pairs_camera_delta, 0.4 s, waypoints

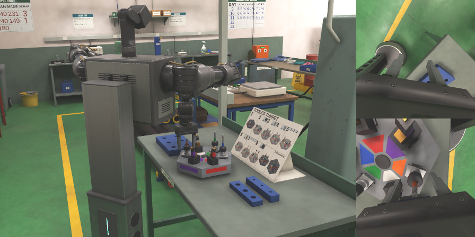R 45 146 1825, 3 96 28, -93 13 -36, 70. L -346 -53 2135, 2 96 27, 71 -21 67, 58. Base. Camera 751, -2 -96 -27

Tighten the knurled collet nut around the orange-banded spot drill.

R: position x=+0 y=-40 z=-12 | L: position x=+0 y=+0 z=+0
